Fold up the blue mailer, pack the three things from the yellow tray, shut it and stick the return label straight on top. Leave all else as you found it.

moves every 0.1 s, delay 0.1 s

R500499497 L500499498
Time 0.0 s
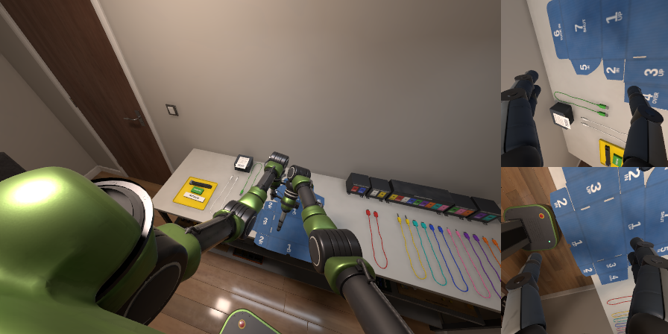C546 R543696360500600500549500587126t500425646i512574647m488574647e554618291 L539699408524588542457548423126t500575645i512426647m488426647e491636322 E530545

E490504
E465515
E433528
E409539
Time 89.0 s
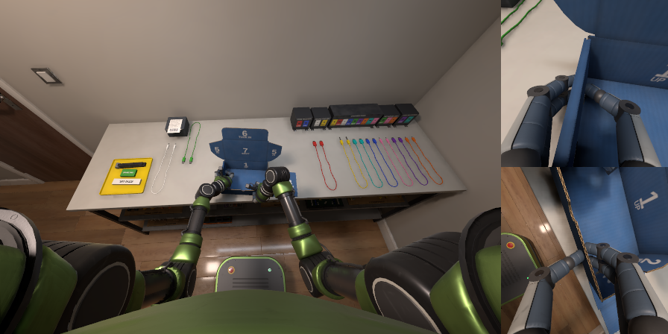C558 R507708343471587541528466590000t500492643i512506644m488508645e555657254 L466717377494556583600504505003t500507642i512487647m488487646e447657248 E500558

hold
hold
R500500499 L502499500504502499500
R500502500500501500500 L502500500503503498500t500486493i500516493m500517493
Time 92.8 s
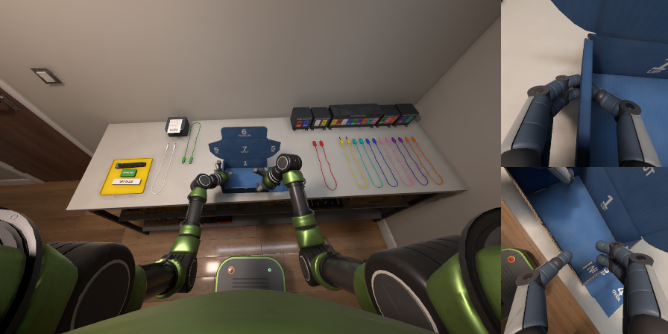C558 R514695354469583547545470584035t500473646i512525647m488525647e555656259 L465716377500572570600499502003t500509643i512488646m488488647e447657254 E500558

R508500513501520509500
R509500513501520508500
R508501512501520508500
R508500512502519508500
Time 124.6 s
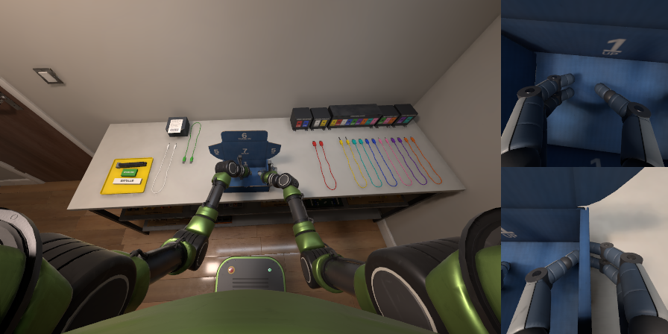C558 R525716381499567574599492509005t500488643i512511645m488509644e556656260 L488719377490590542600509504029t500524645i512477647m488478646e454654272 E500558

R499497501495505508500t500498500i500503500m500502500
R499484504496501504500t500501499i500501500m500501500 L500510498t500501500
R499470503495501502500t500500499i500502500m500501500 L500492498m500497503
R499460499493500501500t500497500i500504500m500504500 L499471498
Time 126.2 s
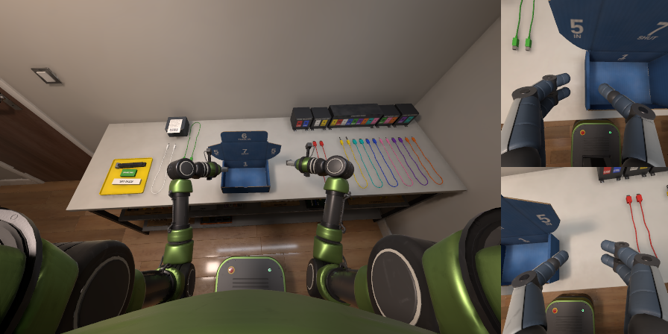C558 R558668363497576565600501504049t500467646i512532647m488533646e559657249 L459678358503582557600500494043t500531645i512470647m488471647e447657247 E500558

R534481485 L450478472510501499500
R517491493501501498500 L450479472510501500500i500498500
L450479471510500500500
L450480472510499500500m500499500
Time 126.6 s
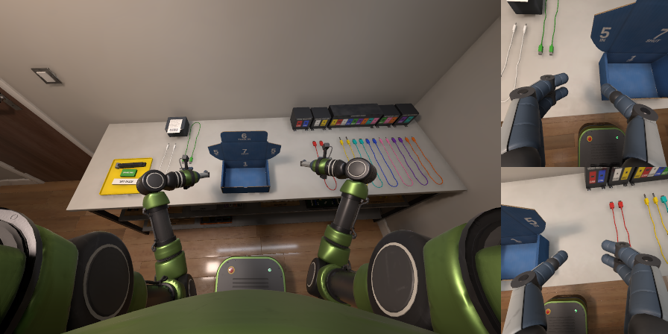C558 R569662358499574567600498503050t500466646i512533647m488533646e559657249 L442670349506575566600499492048t500533645i512468647m488468647e450657238 E500558

R499500499 L449481471510498501500i500499500
L449481471511498502500
L449482471511498502500
L452483473511497502500
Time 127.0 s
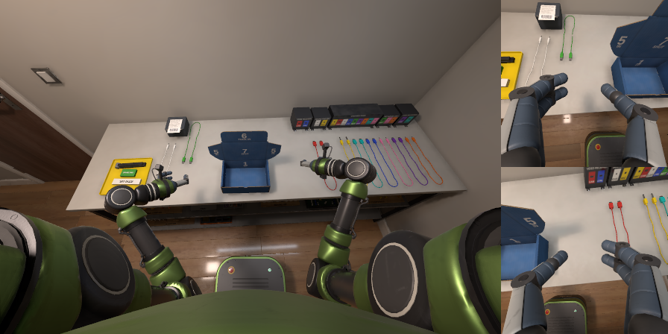C558 R569662358500574567600498503050t500466646i512533647m488533646e559657249 L424662338504565576600501493049t500534645i512467647m488467647e455656235 E500558

L466489481507498502500
hold
hold
L499500499
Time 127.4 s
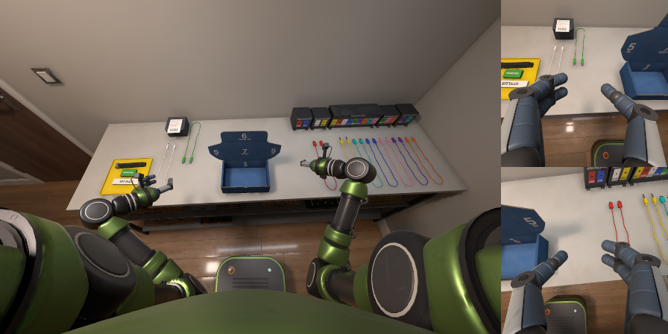C558 R569662358500574567600498503050t500466646i512533647m488533646e559657249 L413659333502559581600503495049t500534645i512467647m488467647e457656237 E500558

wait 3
R500499498 L499500499
R501499497
L499500499
R500499498
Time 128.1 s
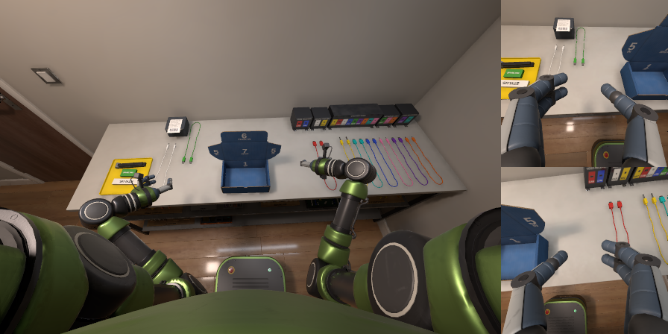C558 R569662358500574567600498503050t500466646i512533647m488533646e559657249 L413659333502559581600503496049t500534645i512467647m488467647e456656237 E500558

hold
R500499499
hold
R500498499 L500498499
R500493499e500493500 L500493499e500493500
R500484499e500484500 L500484499e500484500
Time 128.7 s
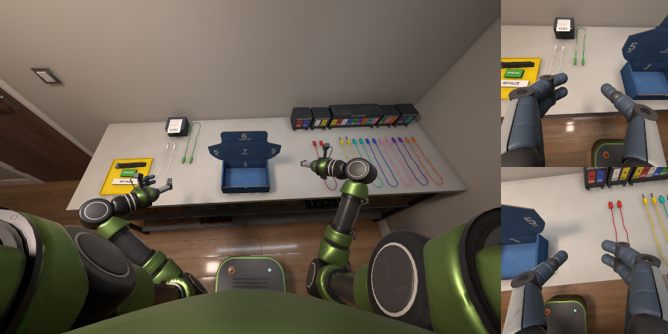C558 R569662358500574567600498503050t500466646i512533647m488533646e559657248 L413659332502559581600503496049t500534645i512467647m488467647e456656237 E500558

R500476499e500477500 L500477499e500477500
R500474499e500475500 L500475499e500475500
R500477499e500476500 L500477498e501476499
R500485499e500484500 L500485499e501483499
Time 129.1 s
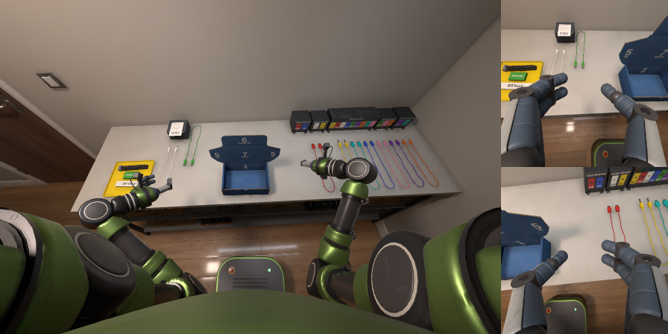C558 R569661358500574567600497503050t500466646i512533647m488533646e559657249 L412658333502559581600503496049t500534645i512467647m488467647e456656238 E500558

L500493499
hold
hold
hold
hold
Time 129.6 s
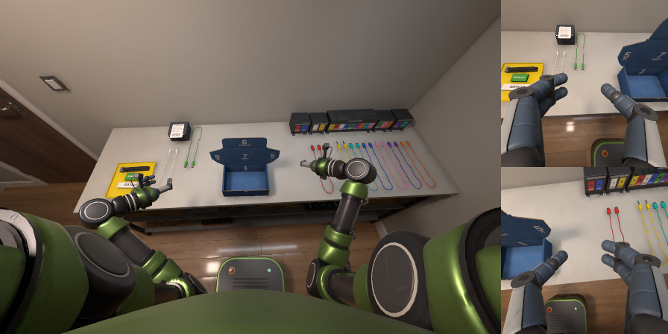C558 R569662358500574567600498503050t500466646i512533647m488533646e559657248 L412659333502559581600503496049t500534645i512467647m488467647e456656237 E500558

B500502497
B498507489
B496514479
B495520468
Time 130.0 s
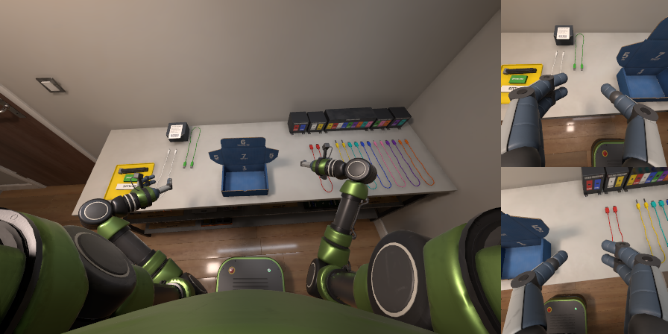C558 R569662358500575567600498503050t500466646i512533647m488533646e558657249 L412659332501559581600504496049t500534645i512467647m488467647e456656237 E500558

B494527458
B493533449
B492538441
B491542434
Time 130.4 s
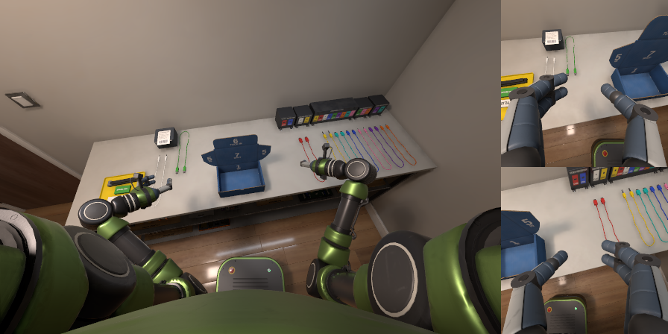C558 R569662358500574567600498503050t500466646i512533647m488533646e560657250 L412659332502559581600503496049t500534645i512467647m488467647e457656237 E500558

B491546429
B491548425
B491550422
B490550421
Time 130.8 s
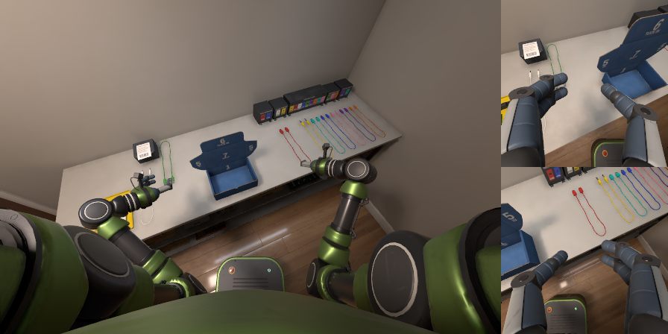C558 R569662358500574567600498503050t500466646i512533647m488533646e560657251 L412659333502559581600503496049t500534645i512467647m488467647e458656237 E500558

B490550421
B490549424
B491547427
B492543432
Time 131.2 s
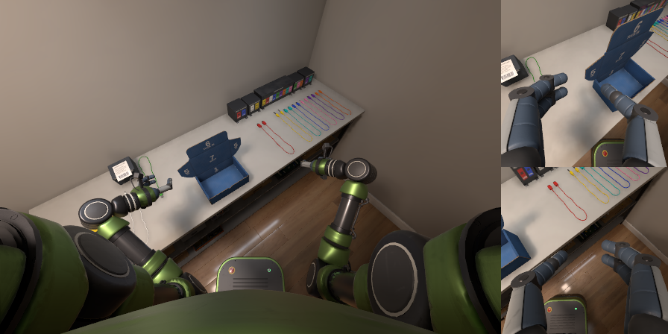C558 R569662358500574567600498503050t500466646i512533647m488533646e561657251 L413659333502559581600503496049t500534645i512467647m488467647e459656237 E500558

B492539438
B492534446
B494529454
B495523464
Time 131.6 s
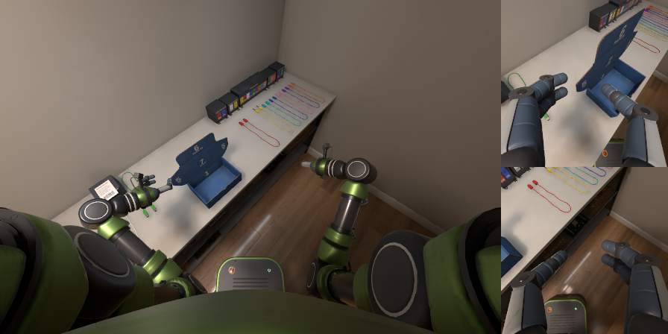C558 R569662358500574567600497503050t500466646i512533647m488533646e561657250 L413659333502559581600503496049t500534645i512467647m488467647e458656237 E500558

B496517474
B497510485
hold
hold
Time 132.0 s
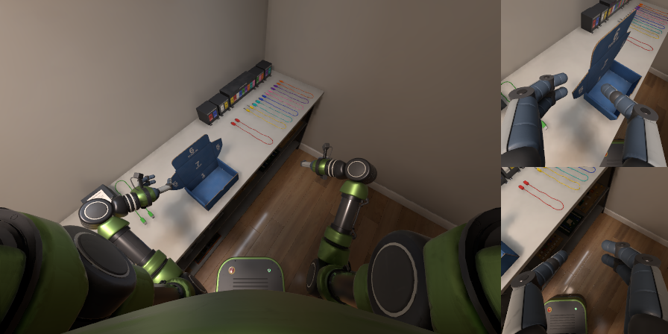C558 R570662358500574567600497503050t500466646i512533647m488533646e560657249 L413659333502559581600503496049t500534645i512467647m488467647e457656238 E500558

L490505489498497507500 B500500500
L476511478497494513500
L466515470495492517500
L463516467494492518500
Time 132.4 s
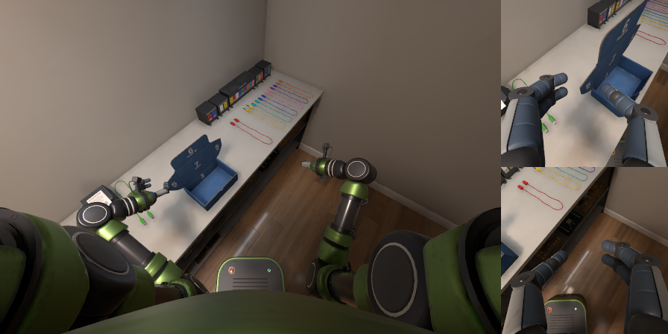C558 R569662358500574567600498503050t500466646i512533647m488533646e558657248 L407661328492561579599513500049t500534645i512467647m488467647e457656236 E500558

L463517467492493519500
L463518467491494519500i500501500
L463519467490495518500
L462519465488496517500
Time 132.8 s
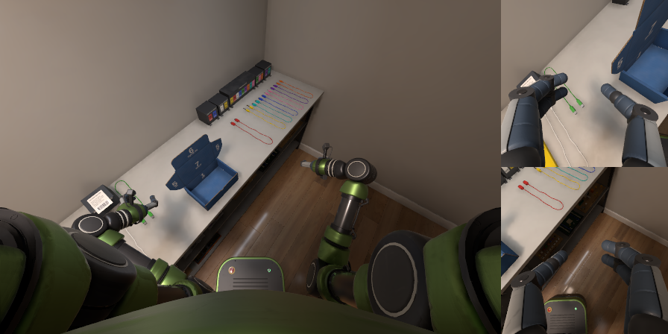C558 R569662358500574567600498503050t500466646i512533647m488533646e559657249 L393668316472563572593535505049t500534645i512467647m488467647e463655236 E500558

L462520464487497517500
L462520463485498516500t500499500i500501500m500501500
L462521461484499515500
L462521460483499513500
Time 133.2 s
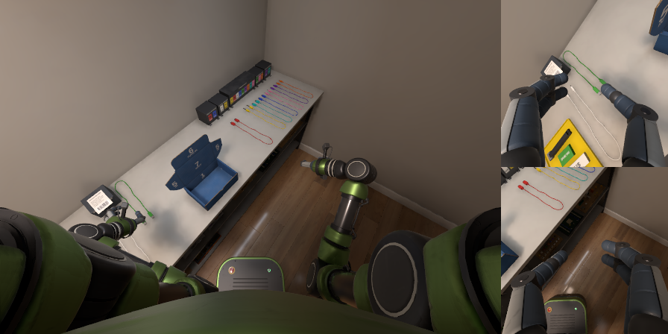C558 R569662358500574567600498503050t500466646i512533647m488533646e559657249 L379675303457567560584554500048t500533645i512468647m488468647e464655238 E500558

L463522459482500512500
L464522459481502510500
L464522458480503508500
L465522457480503506500
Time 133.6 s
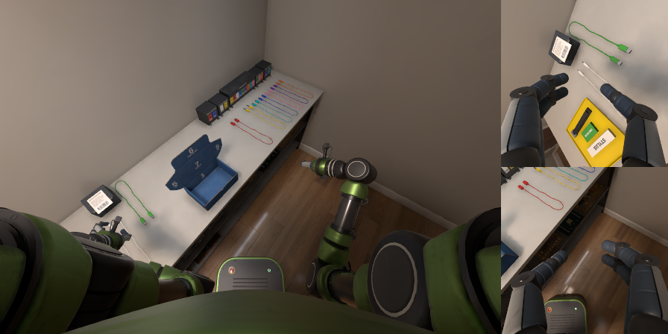C558 R569662358500574567600498503050t500466646i512533647m488533646e559657249 L366683288448572546576564486047t500533645i512469647m488468647e461656240 E500558

L466523456480504504500
L467523455479504503500
L468523455479505500500
L470522456479505498500
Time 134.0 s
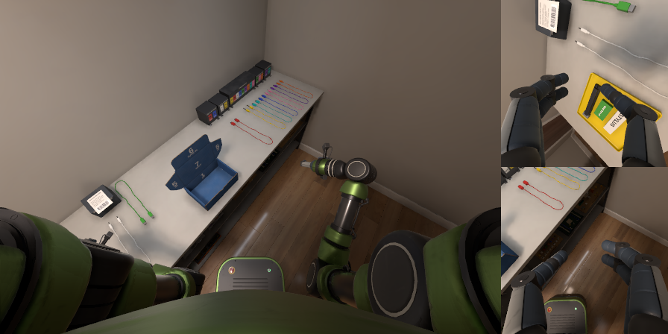C558 R569662358500574567600498503050t500466646i512533647m488533646e559657249 L352693270447580528571560464047t500533645i512469647m488468647e452657244 E500558

L471522457480506496500
L472522458481506494500
L473521459482506492500
L474520460482506490500
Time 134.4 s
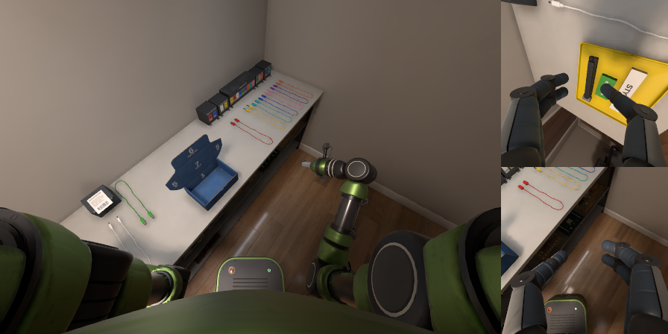C558 R569662358500574567600498503050t500466646i512533647m488533646e559657249 L344701257453587514571547448047t500533645i512469647m488468647e443657245 E500558

L476519461483506489500
L478518464484506489500
L486512476489504492500
L493505488
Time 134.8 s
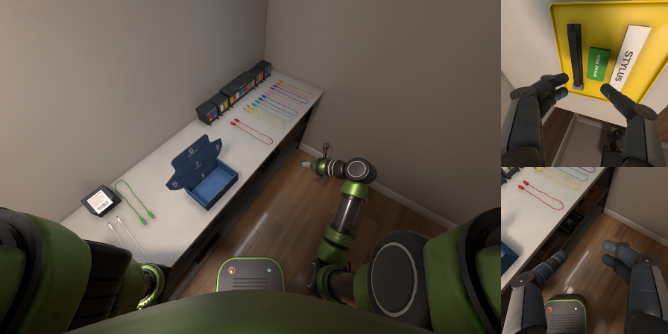C558 R569662358500574567600497503050t500466646i512533647m488533646e559657249 L336708243466594499571525435047t500533645i512469647m488468647e429655247 E500558

hold
hold
hold
hold
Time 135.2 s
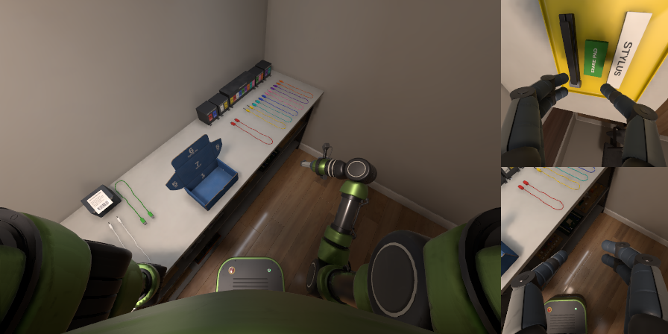C558 R569662358500574567600497503050t500466646i512533647m488533646e559657249 L335709241468595496571522433047t500533645i512469647m488468647e426654247 E500558

hold
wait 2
L501517499500500494500t500499500m500501500
L501535499501500487500
L500546499501500484500
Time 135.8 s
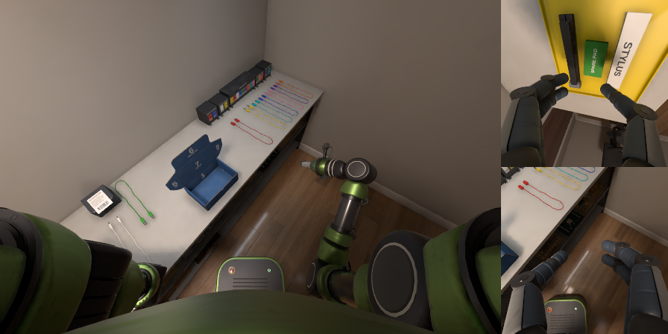C558 R569662358500574567600497503050t500466646i512533647m488533646e559657249 L335710241469595496572521433047t500533645i512469647m488468647e425654247 E500558

L499545499502500485500
L500537499501500489500
L501526499
L502514499
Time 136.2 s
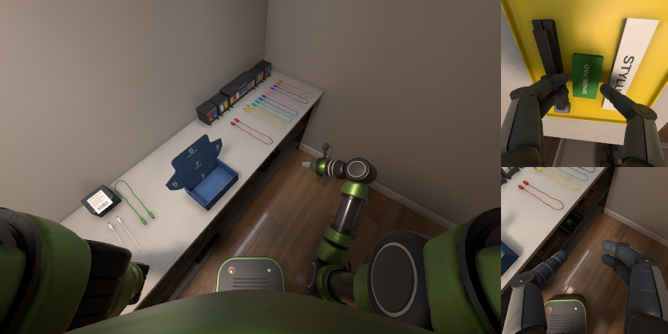C558 R569662358500574567600497503050t500466646i512533647m488533646e559657249 L335726241487599498574508434046t500532645i512469647m488469647e413650247 E500558

hold
hold
Lt500497500i500505500m500504500
Lt500496500m500505500
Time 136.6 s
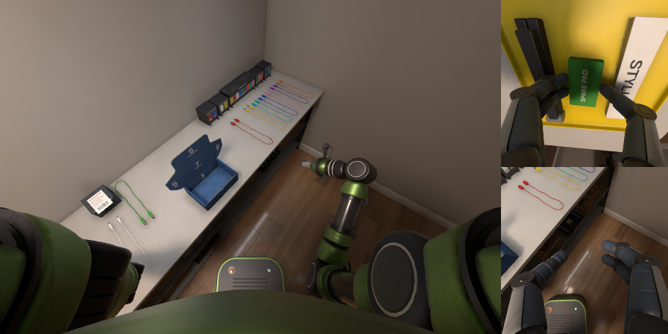C558 R569662358500574567600498503050t500466646i512533647m488533646e559657249 L335730241489599497574507434045t500531645i512469647m488469647e410649248 E500558

L500501500501500500500i500505500m500505500
Lt500498500i500502500m500501500
Lt500493499i500505499m500504499
Lt500488497i500508498m500507498
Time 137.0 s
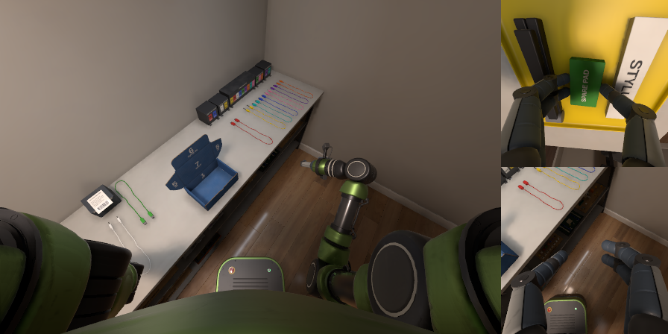C558 R569662358500574567600497503050t500466646i512533647m488533646e559657249 L335730241489599498574506434042t500531645i512471647m488472647e410649248 E500558

Lt500487497i500509498m500508498
Lt500487497i500510498m500509498
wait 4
L501500500
L501492500500500501500
L501483500500500503500
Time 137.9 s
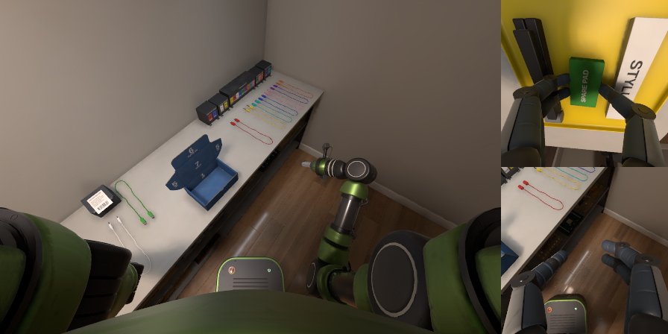C558 R569662358500574567600497503050t500466646i512533647m488533646e559657249 L335730241489599498575507434039t500529645i512472647m488472646e410649248 E500558

L501469499500501507500
L502460499500501512500
L503454499499502515500
L504455499499502516500
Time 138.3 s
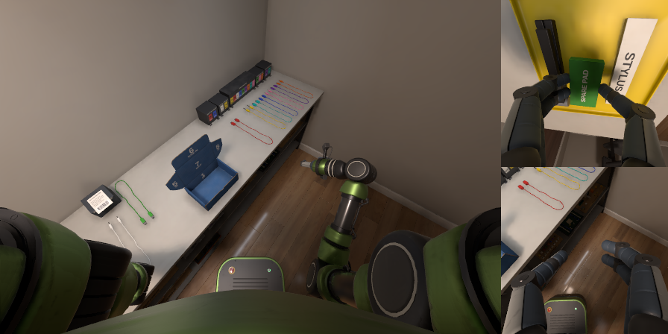C558 R569662358500574567600497503050t500466646i512533647m488533646e559657249 L335717241477597497572515433039t500528645i512472647m488472646e421653247 E500558

L503468499499501511500
hold
L500496499500500502500
hold
